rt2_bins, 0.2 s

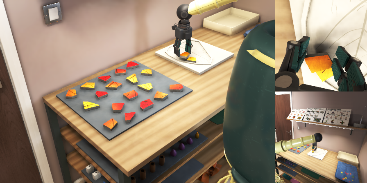R 747 -411 60, 0 0 -100, -37 -93 0, 60. Base. Camera -217 861 855, 60 -57 -56, -70 -71 -3

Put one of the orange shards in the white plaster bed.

0 128 128 123 128 128 128 138 128 128 128
